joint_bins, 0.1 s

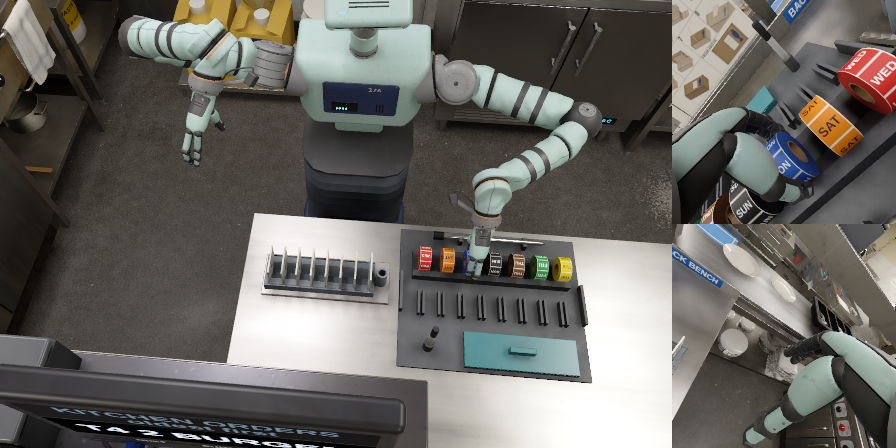R joints 131 95 -75 118 -131 131 -157, 396 -300 363, 0 0 -100, 92 -39 0, 81, tips 13 -10 103, 18 89 104, 3 90 105. L joints 50 87 -44 128 79 -77 83, 467 292 56, 0 0 -100, -100 2 0, 52, tips 12 -8 105, 20 -72 105, 5 -73 105. Torso joints 231. Base. Camera 1071 10 1249, -50 -4 -87, -8 100 0

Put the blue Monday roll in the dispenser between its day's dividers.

128 128 128 128 128 128 128 255 128 128 128 128 128 128 128 128 128 133 131 130 129 137 125 127 117 128 128 128 128 128 128 128 128 128 128 128 128 128
